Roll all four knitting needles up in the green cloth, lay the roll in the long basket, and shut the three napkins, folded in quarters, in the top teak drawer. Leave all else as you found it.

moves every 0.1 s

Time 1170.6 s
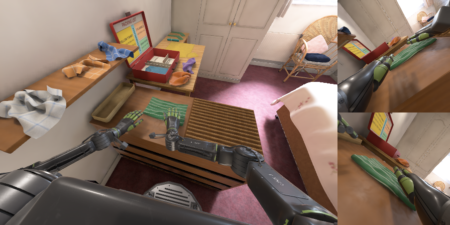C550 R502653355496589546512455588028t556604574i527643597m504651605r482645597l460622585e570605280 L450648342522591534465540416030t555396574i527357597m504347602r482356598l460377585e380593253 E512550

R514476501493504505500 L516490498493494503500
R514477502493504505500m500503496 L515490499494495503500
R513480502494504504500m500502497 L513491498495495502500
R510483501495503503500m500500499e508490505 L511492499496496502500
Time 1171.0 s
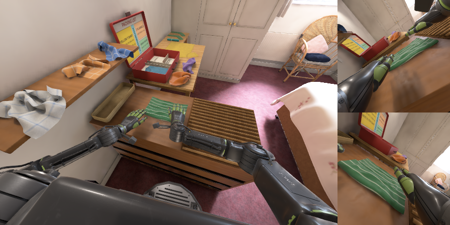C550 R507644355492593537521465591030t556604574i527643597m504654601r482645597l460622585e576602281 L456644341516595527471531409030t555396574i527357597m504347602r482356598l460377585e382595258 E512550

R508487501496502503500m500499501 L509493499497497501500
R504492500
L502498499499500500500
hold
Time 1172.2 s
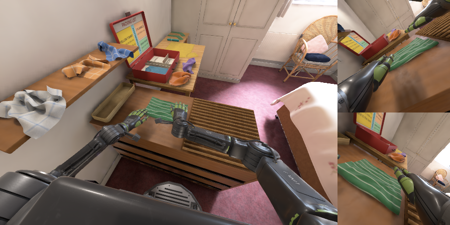C550 R509641355490594534523469592030t556604574i527643597m504653602r482645597l460622585e578600282 L458643341515596524473527408030t555396574i527357597m504347602r482356598l460377585e393609251 E512550

Le528524482
L500499499e529522484
Le519513490
hold
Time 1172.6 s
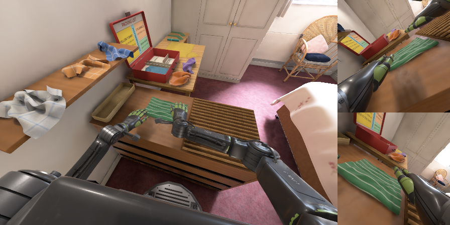C550 R509641355490594534523469592030t556604574i527643597m504653602r482645597l460622585e578600283 L458643341515596524473527408030t555396574i527357597m504347602r482356598l460377585e404618244 E512550

hold
hold
hold
Lt501500501i500500501
Lt514512507i499506507m500504503
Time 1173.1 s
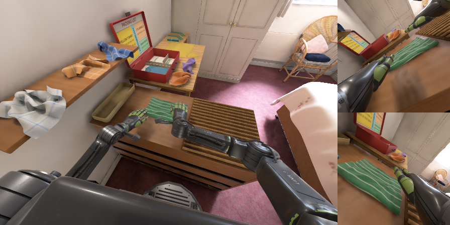C550 R509641355490594534523469592030t556604574i527643597m504653602r482645597l460622585e578600282 L458643341515596524473527408030t557397575i527357597m504347603r482356598l460377585e404618244 E512550

Lt523538524i497519517m500512511r502507507l501502502
Lt508567540i495528521m500527518r503515513l504505506
Lt469586543i496526517m500537518r504529519l508511512
Lt441578525i498515509m500528511r503523514l509514513
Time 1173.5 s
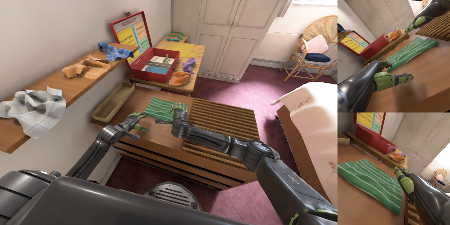C550 R509641355490594534523469592030t556604574i527643597m504653602r482645597l460622585e578600282 L458643341515596524473527408068t566463617i522384619m504376622r485373612l465383592e404618244 E512550

Lt451547507i499510505m500516504r502516508l506509508
Lt474523497m500508500r501510504l503506504
Lt490508497m500504500l502504503
Rt501500501 Lt496503499
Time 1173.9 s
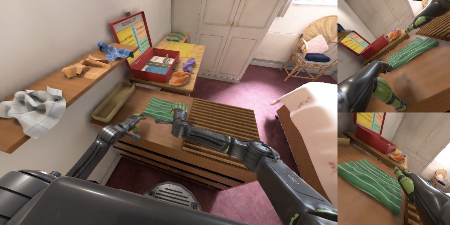C550 R509641355490594534523469592030t556604574i527643597m504653602r482645597l460622585e578600282 L458643341515596524473527408096t516511623i521394624m504393625r487392621l471395602e404618244 E512550

Rt514488507i499494507m500496504r500499502
Rt522461525i497482517m500485513r501492508l501499502
Rt508433540i495474520m500471518r503480517l504495507
Rt469414543i496475517m500462517r504476517l508488513
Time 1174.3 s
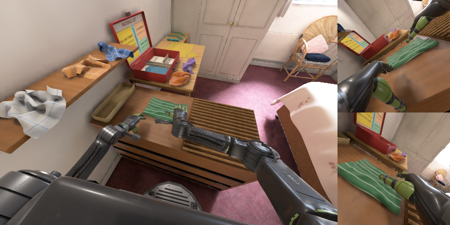C550 R509641355490594534523469592049t577567599i524626613m504636616r484635607l462621588e578600282 L458643341515596524473527408096t515512623i521394624m504393625r487393621l472396602e404618244 E512550

Rt441422525m500471510r503475514l509487512
Rt451453507i499488505m500484503r502483507
Rt474477497r501489504l503495504
Rt490492497m500498500l502495503
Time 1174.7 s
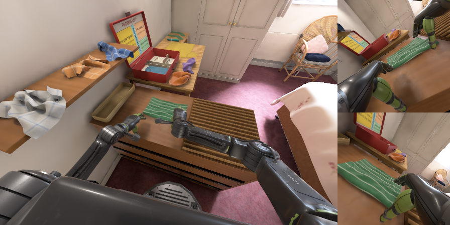C550 R509641355490594534523469592096t519491624i521604625m504606625r487609620l470608600e578600282 L458643341515596524473527408096t515512623i521394624m504393625r487393621l472396602e404618244 E512550

R501499500t496498499i500501500m500498500r500496501l502496503 L502499502t500498500i500501500m500501500r500502500l500501500
R500499502498501501500 L505498510498500500500t500494502i500504501m500502500
R499498504496502501500t500502501i500501500m500497500r500497500l500498501 L509497518496500500500t500498501i500502501m500503500r500503500l500501501
R499498506495502502500 L511496525495501499500l500502502
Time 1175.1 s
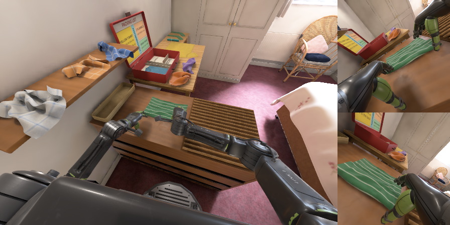C550 R509641357490594531525472593096t515489623i521604625m504604625r487605621l472603603e577599283 L460643345515597521473524407096t515508624i521397625m504395625r487395621l472397603e405619251 E512550

R499499507494501502500t500503501i500497501m500497500r500497500l500498501 L513496530494502499500t500499500i500502501m500503500r500503500l500503502
R499498507493501502500l501497502 L515496532494502499500t500499500l500501501
R498497507493502503500t500503500i500499500m500499500r500497500l500498501 L516496533494501498500t500499500m499500500r500503500l500501500
R498497506494502503500t500506501m500498500 L515495534493501498500t500494501i500502500m500501500
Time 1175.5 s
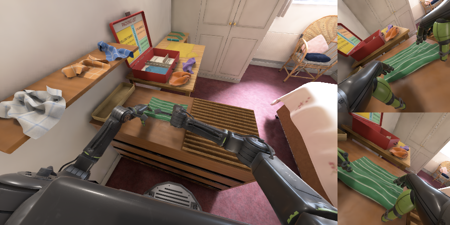C550 R507641360487597521528484595092t515493624i521599626m504601625r487601621l472599605e574597285 L467642361518598510471515406094t515507624i521399626m504397625r487399621l472400604e411619268 E512550

R498498506494502502500t500503500i500499499m500497500r500497500l500499501 L515495533493501499500t500497500i500502500m500504500r500503500
R498498506494502502500i500501499 L514496530495501499500t500499500m500501500l500501501
R499497505495502502500t500501500m500497501r500498500l499500500 L512496525496501499500t500496500i500501500m500502500r500503500l500502501
R500497503496501502500i500504498m500498500l500499500 L509496520496501499500t499500500m500501500l500499500
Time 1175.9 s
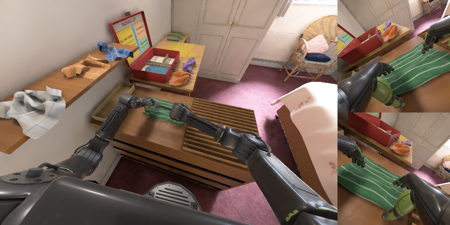C550 R507641362485598513531492595086t515496625i521595627m504598625r487599621l472598605e570595287 L472641372519598502469507405088t515503625i521401626m504400625r487402621l472401605e419615284 E512550

R499498502i500504498r500499500 L507497515497501499500t500496500i500501500m500502500l500501501
R500499501499500501500i500504498 L504498507t500501500i500499500m500501500
Rt500503500i500507498m500499500 Lt500496500i500501500m500501500
Rt499500500i501508498m500500501 Lt500502500i500502500m500502500
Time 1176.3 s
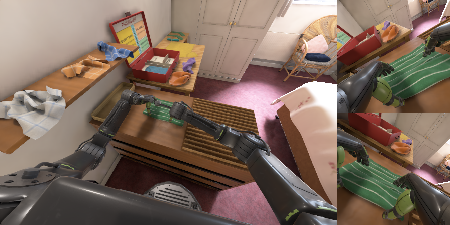C550 R506640362483598511531495595083t515498625i521597627m504597625r487598621l472597605e570595288 L474641376520598499468505405083t515500625i521402626m504402625r487403621l472402606e422614289 E512550

Ri501504498
R501500499t500498500i500501499m500501500l500501500 L500500499m500501500r500499500
R501504500i500497500 L500504500t500501500
R501507501t500499500r500501500 L501507500t500501500i500499500m500499500l500499500
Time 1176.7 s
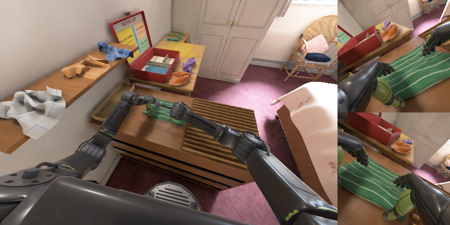C550 R506642363483598511531495595087t515496625i521598626m504597625r487598621l472599605e569595288 L473642376520598499468505405085t515503625i521403626m504403625r487402621l472402606e422614289 E512550

R502510502i500499500 L501510500
R502511502m500501500 L501512499t500501500i500499500r500499500
R501511501e497501500 L501512499
R501511500e497500501 L501511500
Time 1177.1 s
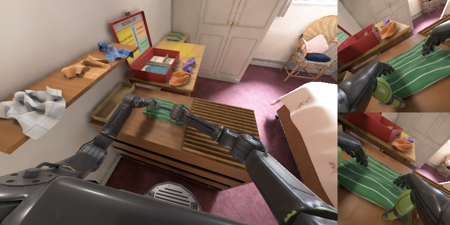C550 R507647364483598511531495595087t515496625i521598626m504598625r487599621l472598605e568596287 L473647376520598499468505405087t515505625i521402626m504402625r487401621l473403606e423615287 E512550

R501510500499500500500 L501510500499500500500
R501510500 L501510499
R500508500499500501500 L500508499499500501500
R501505499r500498500l500498501 L500505499499500501500i500499500r500503500l500501500
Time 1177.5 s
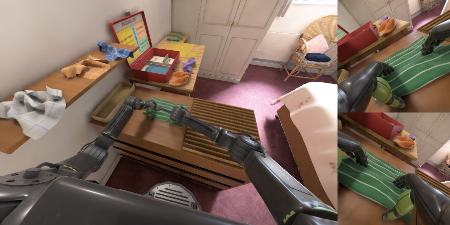C550 R507652364483598509531497595087t515496625i521598626m504598625r487598621l472598605e567597287 L473652376519598497468503405087t515505625i521402626m504402625r487401621l473403606e424615287 E512550

R501502499499500500500t500505501i500498500m500498500r500495500l500496502 L501501500t500495501i500502500m500502500
R501500500t500504500i500496500m500495500l500497501 L501499501t500496500i500504500m500505500r500505500l500502501
R501498501i500496500l500498501 L501498501
R502498502t500501499i500496500m500495500r500496500l500497501 L501498501t500499499i500503499m500505500r500505500l499501500
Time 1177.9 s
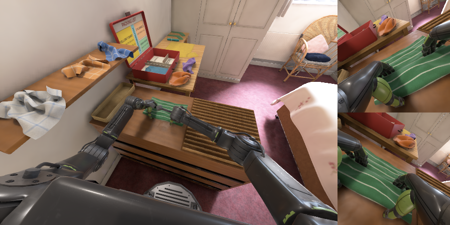C550 R507652364483598508531497595079t515500625i521593626m504594625r488594621l472593608e567597287 L474652377519598497468503405079t515500625i521406626m504407625r487407621l473406608e424615288 E512550

R502499502t500502500i500496500m500496500 L501499502t500498499i500503499m500504500
R501499502501500500500t500504500i500496500m500495500r500495500l500497501 L502499502t500496500i500504500m500505500r500505500l500503501
R502499502t500504500i500496500m500496500 L502499502t500495500i500505500
R502499502i500496500m500495500r500495500l500496501 L502498503t500494500i500506500m500505500r500505500l500505501
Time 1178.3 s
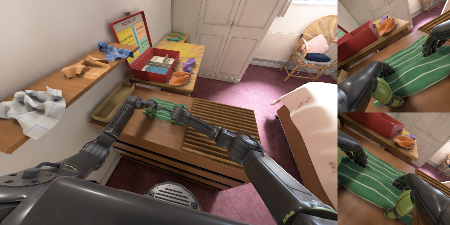C550 R507652366483598509531497595069t515504625i521588626m504588625r488588621l472590609e566597287 L474653378519598497468503405069t515496624i521412625m504412625r487412621l473410609e425615289 E512550

R502498502t500503500i500496500m500496500 L502498503i500505500
R501498502t500504500i500496500m500495500r500495500l500495500 L502498502t500495500i500506500m500505500r500505500l500505500
R501499502i500496500 L501499501501500500500t500495500
R501499502501500500500t500504500i500496500m500495500r500495500l500496500 L501499501t500497500i500502500m500501500r500506500l500505500
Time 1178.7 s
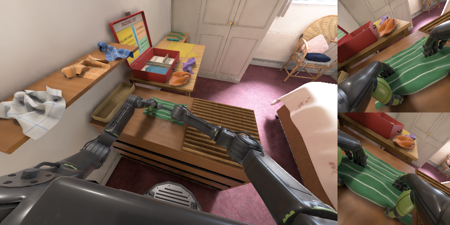C550 R508652367483598509531497595060t515507625i521583626m504583625r488583621l472584609e566597288 L475652379519598497468504405059t515492624i521418625m504417625r487416621l473416609e426614290 E512550

R501498502t500504500i500496500 L501499502t500491500i500503500m500502500r500506500l500504500
R502498502t500509500i500495500m500495500r500495500l500496500 L502498502t500489500i500504500l500503500
R502499502501500500500t500504500i500495500 L502499502501500500500m500502500r500505500l500502500
R501499501t500504500i500495500m500495500r500495500l500496500 L501499502i500504500m500502500r500501500l500502500
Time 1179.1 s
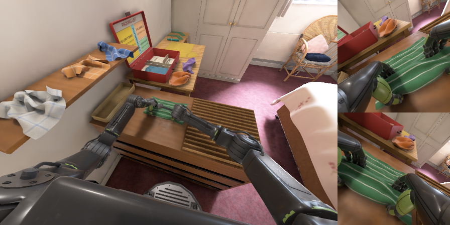C550 R508652368483598510531495595049t515514625i521577626m504577625r488577621l472580609e566596288 L475652381519598498468504405057t516491625i521420625m504418625r487418622l472420609e426614290 E512550

R501499501t500504500i500496500l500497500 L501499501t500489500
R501499501i500494500m500495500r500495500l500495500 L501499501m500502500
R501499501t500505500 L501499501501499500500t500489499l500501500
R501499500501500500500t500503499i500497499m500499499r500495500l500494500 L501499501m500503499
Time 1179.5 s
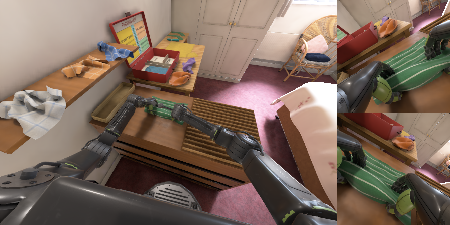C550 R508652369483598510531495595040t515518625i521572626m505572625r488572621l472574609e565596288 L475652382519598499469505405046t516482624i521422625m504420625r487418622l473421609e427614291 E512550

R501499500t500508499i500495499m500497499r500494500l500494500 L501499500t500493499i500505500m500505499l500504500
Rt500510498i500495499m500496499l500495500 Lt500494500i500505500m500505500r501501500l500505500
Rt500508499 Li500505500m500504500l500505500
Rt500505499i500497499m500497500r500497500l501497500 Lt500494499i500505499m500504500r500501500l500504500
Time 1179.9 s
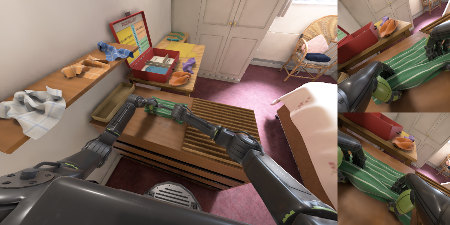C550 R508652369483598511531494595027t515526623i521568625m505569624r488566621l472568609e565596288 L475652382519598499469505405040t516480624i521426625m504424625r488419622l472426609e427614291 E512550

Rt500501500i500498500 Lt500493499m500505500r500501500l500503500
Rt500499500r500497500l500497500 Li500505500l500503500
Rt500499501 Li500505500m500504499r500501500
Rr500498500l500498500 Lt500492499r500501500l500502500
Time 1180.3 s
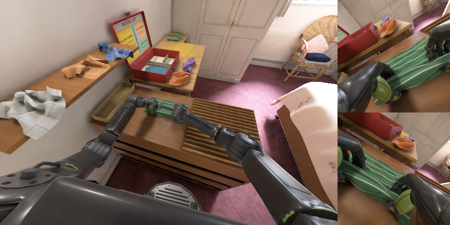C550 R508652369483598511531494595027t515525624i521566625m505567625r488564622l472565609e565596288 L475652382519598499469505405039t515480624i521427626m504425626r488420622l472429609e427614291 E512550

Rt500499500r500498500 Li500505499m500505499l500502500
Rm499499500l500499500 Lr500501500
Rt500499500r500498500l500499500
Rm500499501 Lr500501500
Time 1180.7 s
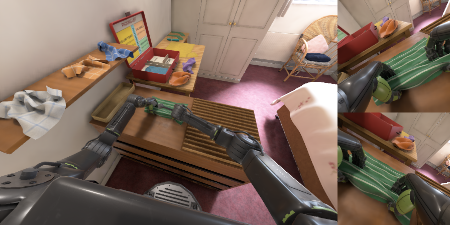C550 R508652369483598511531494595028t515524624i521566625m504567625r488563622l472564609e565596288 L475652382519598499469505405038t515480624i521428625m504425626r488421622l472430609e427614291 E512550

Lr500501500
hold
Lr500501500
Rr500499500 Lr500501500
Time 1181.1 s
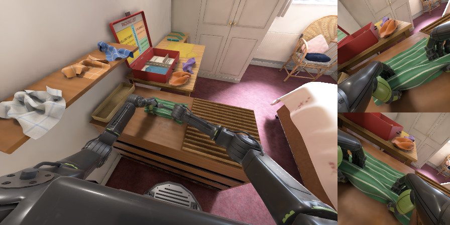C550 R508652369483598511531494595028t515524624i521566625m504566626r488562622l472563609e565596288 L475652382519598499469505405038t515480624i521428625m504425626r488422622l472430609e427614291 E512550

hold
Lr500501500
hold
Lr500501500
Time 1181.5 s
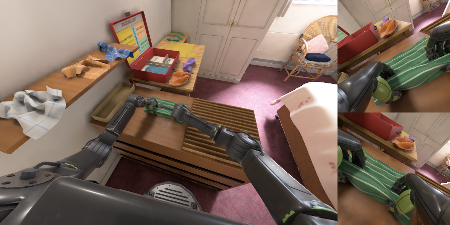C550 R508652369483598511531494595028t515524624i521566625m504566626r488562622l472563609e565596288 L475652382519598499469505405038t515480624i521429625m504425626r488422622l472430609e427614291 E512550

hold
hold
Lr500501500
hold
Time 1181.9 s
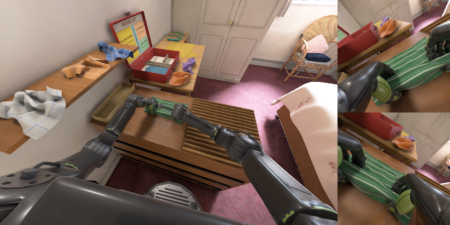C550 R508652369483598511531494595028t515524624i521566625m504566626r488562622l472563609e565596288 L475652382519598499469505405038t515480624i521429625m504426626r488423622l472430609e427614291 E512550

hold
hold
Lr500502500
hold
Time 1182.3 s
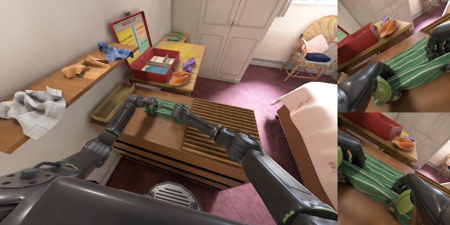C550 R508652369483598511531494595028t515524624i521566625m504566626r488562622l472563609e565596288 L475652382519598499469505405038t515480624i521429625m504426626r488423622l472430609e427614291 E512550

Lt500491498
hold
Ll500501500
hold
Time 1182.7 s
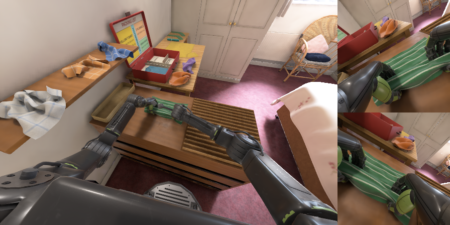C550 R508652369483598511531494595028t515524624i521566625m504566626r488562622l472563609e565596288 L475652382519598499469505405038t515481624i521429625m504426626r488423622l472430609e427614291 E512550

Rt500501500i500499500 Lt500491499
Rt500505499i500497500m500499499 Lt500492499
hold
Rt500505500m500498500r500499500l500499500
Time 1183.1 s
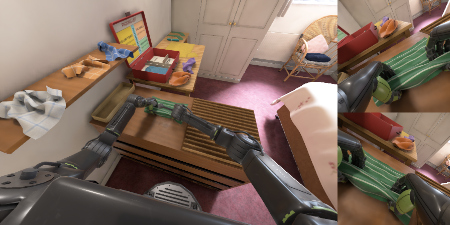C550 R508652369483598511531494595023t515527623i521564625m504566625r487562622l472563609e565596288 L475652382519598499469505405038t515481624i521429625m504426626r488423622l472430609e427614291 E512550

Rt500503500i500498500 Lt500493499
Rt500503500i500498500m500498500r500498499l500498500 Li500502499
Rt500503499i500497499m500497499r500497499l500498500
Rt500504499 Li500502500
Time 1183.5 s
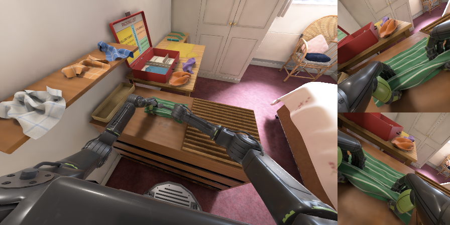C550 R508652369483598511531494595019t515529623i521563625m504563625r487560621l472561609e565596288 L475652382519598499469505405038t515481624i521429625m504426626r488424622l472430609e427614291 E512550

Ri500497500l500499500
Rr500498500
Rt500502500
Rt500502500m500499500r500498500l500499500
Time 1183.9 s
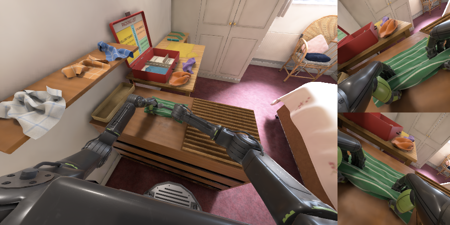C550 R508652369483598511531494595016t515531623i521562625m504562624r487559622l472560609e565596288 L475652382519598499469505405038t515481624i521429625m504427626r488424622l472430609e427614291 E512550

R500500498499500500500t500502500i500497499 L500500498
R499499495498500501500t500502500m500498500r500498500l500498500 L499499495498500500500
R498497493496500501500 L498498492496500501500
R498497491495500501500t500502500 L498498490495500502500
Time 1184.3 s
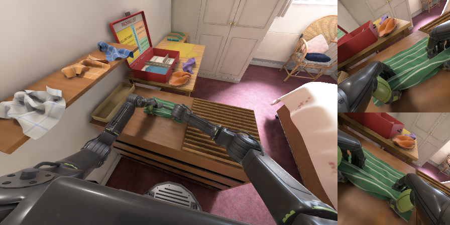C550 R508652367483598507531499595014t515531624i521560625m504560624r487557622l472559609e566596288 L475652379518598495468501405037t515480624i521429625m504426626r488424622l473430609e426614291 E512550

R497496490495500502500i500498500r500499500 L498498489494500502500
R497496489494500503500t500503499i500498500m500499500l501499500 L497497489493500502500
R497496489493500502500r500499500l501498500 L497497488493500502500
R498497489493500502500t500504499r500499500 L497497488493500502500
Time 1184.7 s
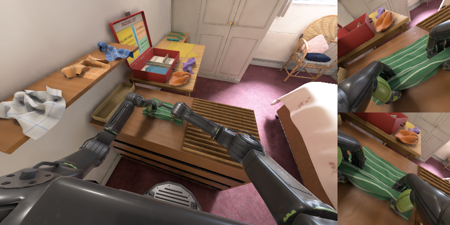C550 R506651362479598497531509595013t515532624i521559625m504559624r487556622l472559610e566596288 L473651374515598486468491406037t515480624i521430625m504426626r488424622l473431609e425613291 E512550

R498497490493501503500 L497496489493500502500
R498497490492501503500 L498496490492500502500
R498497490492500502500 L498497490492500503500
R498497490492500502500m500499500r500499500 L497497490492500503500r500501499
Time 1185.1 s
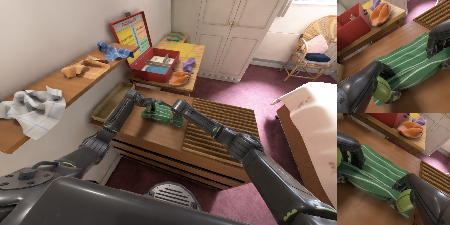C550 R505650358476596488531520593013t515532624i521559625m504559624r487555622l472559610e566596288 L472650370512596476469480407036t515479624i521430625m504426626r488424622l472431609e425612293 E512550

R497497490492500503500i500498499 L497497490492500503500l500501500
R497497490492500503500e499496504 L497497490491500503500
R498497491491500503500i500498500 L498497490491500503500i500501500
R499497491491500503500 L498498490491500503500t500496500l500501500
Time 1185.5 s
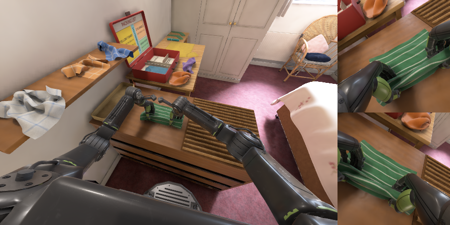C550 R503649353471592474529535589011t515532624i521558625m504558624r487555622l473558610e566594289 L470649365507592462470466411031t515475623i521431625m504428625r488425621l473432609e425610295 E512550

R498497491491500503500 L498498491490500503500i500501500m500503500
R498498491491500503500l500498500 L499498492491500503500i500501500l500501500
R498498493490500503500r500499500 L499498492491500503500t500497500i500502500m500503500l500502500
R499499493490500503500 L499498493490500503500m500503500
